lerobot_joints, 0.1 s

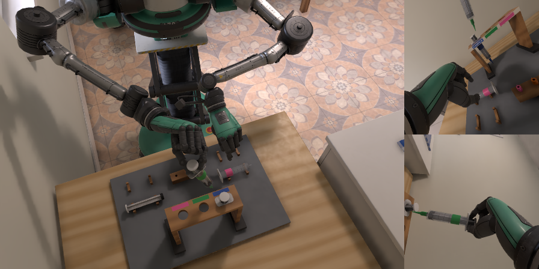R joints 122 31 -117 87 156 18 -97, 715 -6 351, 93 9 -35, 9 87 48, 3, tips 11 34 124, 17 59 124, 7 45 63, -10 43 56, -21 38 54. L joints 81 40 -88 114 12 -86 90, 572 106 115, 40 11 -91, -89 -19 -41, 22, tips 15 -21 125, 15 -72 125, 6 -44 74, -10 -41 66, -22 -39 59. Torso joints 230. Base. Camera 1027 -22 1000, -52 6 -85, 17 98 -3
{"right_j1.pos": 121.8, "right_j2.pos": 31.0, "right_j3.pos": -116.9, "right_j4.pos": 87.3, "right_j5.pos": 155.8, "right_j6.pos": 17.7, "right_j7.pos": -96.8, "right_grip.pos": 4, "right_thumb_x.pos": 11.4, "right_thumb_y.pos": 33.7, "right_thumb_z.pos": 124.1, "right_index_x.pos": 17.3, "right_index_y.pos": 59.4, "right_index_z.pos": 123.6, "right_middle_x.pos": 6.6, "right_middle_y.pos": 44.9, "right_middle_z.pos": 62.9, "right_ring_x.pos": -9.9, "right_ring_y.pos": 42.9, "right_ring_z.pos": 56.4, "right_little_x.pos": -20.6, "right_little_y.pos": 38.1, "right_little_z.pos": 53.8, "left_j1.pos": 80.8, "left_j2.pos": 40.3, "left_j3.pos": -88.4, "left_j4.pos": 114.3, "left_j5.pos": 12.4, "left_j6.pos": -86.0, "left_j7.pos": 90.3, "left_grip.pos": 23, "left_thumb_x.pos": 15.2, "left_thumb_y.pos": -21.2, "left_thumb_z.pos": 124.7, "left_index_x.pos": 15.2, "left_index_y.pos": -72.4, "left_index_z.pos": 125.4, "left_middle_x.pos": 6.1, "left_middle_y.pos": -44.0, "left_middle_z.pos": 74.5, "left_ring_x.pos": -10.3, "left_ring_y.pos": -40.5, "left_ring_z.pos": 65.7, "left_little_x.pos": -21.7, "left_little_y.pos": -39.2, "left_little_z.pos": 59.4, "t1.pos": 230.2, "forward.pos": 0.0, "left.pos": 0.0, "turn_left.pos": 0.0}

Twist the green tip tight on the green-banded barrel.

{"right_j1.pos": 136.8, "right_j2.pos": 13.4, "right_j3.pos": -138.8, "right_j4.pos": 80.9, "right_j5.pos": 165.5, "right_j6.pos": 19.5, "right_j7.pos": -89.2, "right_grip.pos": 0, "right_thumb_x.pos": 17.2, "right_thumb_y.pos": 57.7, "right_thumb_z.pos": 115.0, "right_index_x.pos": 19.5, "right_index_y.pos": 40.4, "right_index_z.pos": 115.8, "right_middle_x.pos": 6.6, "right_middle_y.pos": 44.9, "right_middle_z.pos": 62.8, "right_ring_x.pos": -10.1, "right_ring_y.pos": 43.2, "right_ring_z.pos": 55.9, "right_little_x.pos": -20.0, "right_little_y.pos": 38.1, "right_little_z.pos": 54.2, "left_j1.pos": 78.8, "left_j2.pos": 38.7, "left_j3.pos": -92.3, "left_j4.pos": 111.1, "left_j5.pos": 5.6, "left_j6.pos": -84.5, "left_j7.pos": 91.8, "left_grip.pos": 22, "left_thumb_x.pos": 15.4, "left_thumb_y.pos": -21.2, "left_thumb_z.pos": 124.7, "left_index_x.pos": 15.1, "left_index_y.pos": -72.5, "left_index_z.pos": 125.3, "left_middle_x.pos": 6.0, "left_middle_y.pos": -44.0, "left_middle_z.pos": 74.6, "left_ring_x.pos": -10.3, "left_ring_y.pos": -40.6, "left_ring_z.pos": 65.8, "left_little_x.pos": -21.4, "left_little_y.pos": -39.2, "left_little_z.pos": 59.4, "t1.pos": 230.5, "forward.pos": 0.0, "left.pos": -0.1, "turn_left.pos": 0.0}
